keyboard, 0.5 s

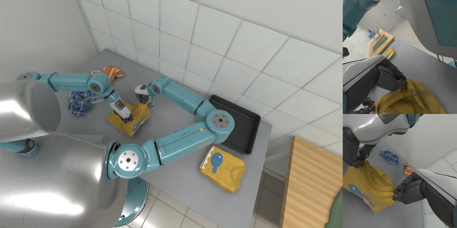R -98 708 455, 0 100 0, -84 0 54, 0, tips 16 38 125, 21 52 126, 3 46 125. L -174 708 339, 0 100 0, -84 0 54, 0, tips 15 -37 125, 21 -50 126, 5 -47 125. Base. Camera 1692, 6 88 47, 100 -7 0

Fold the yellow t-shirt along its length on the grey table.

R> a12 w5 q1 L> a10 w4 q1 B -1 -4 -0.7
